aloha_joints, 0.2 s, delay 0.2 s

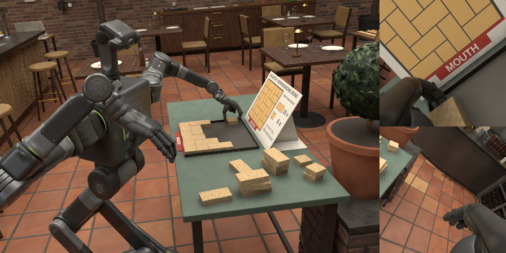R joints 108 81 -59 128 -78 91 -149, 330 -289 350, 0 0 -100, 94 35 0, 96, tips 15 -12 123, 21 106 124, 4 106 125, -13 107 122, -28 104 102. L joints 76 114 -106 87 104 -21 -4, 224 718 26, 1 -1 -100, -87 -49 0, 51, tips 16 -12 125, 24 -78 125, 7 -78 125, -10 -43 56, -22 -41 51. Torso joints 268. Base. Camera 784 -969 783, -40 82 -41, 91 41 -7
[1.332, 1.998, -1.856, 1.523, 1.806, -0.375, -0.077, 0.53, 0.016, -0.012, 0.125, 0.024, -0.078, 0.125, 0.007, -0.078, 0.125, -0.010, -0.043, 0.056, -0.022, -0.041, 0.051, 1.883, 1.412, -1.029, 2.238, -1.358, 1.590, -2.596, 1.00, 0.015, -0.012, 0.123, 0.021, 0.106, 0.124, 0.004, 0.106, 0.125, -0.013, 0.107, 0.122, -0.028, 0.104, 0.102, 0.268, 0.000, 0.000, 0.000]

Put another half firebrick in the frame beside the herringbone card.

[1.310, 1.997, -1.844, 1.530, 1.783, -0.367, -0.036, 0.57, 0.016, -0.010, 0.125, 0.024, -0.081, 0.125, 0.007, -0.081, 0.125, -0.010, -0.043, 0.056, -0.022, -0.041, 0.051, 1.884, 1.412, -1.029, 2.238, -1.358, 1.590, -2.596, 1.00, 0.015, -0.012, 0.123, 0.021, 0.106, 0.124, 0.004, 0.106, 0.125, -0.013, 0.107, 0.122, -0.028, 0.104, 0.102, 0.268, 0.000, 0.000, 0.000]
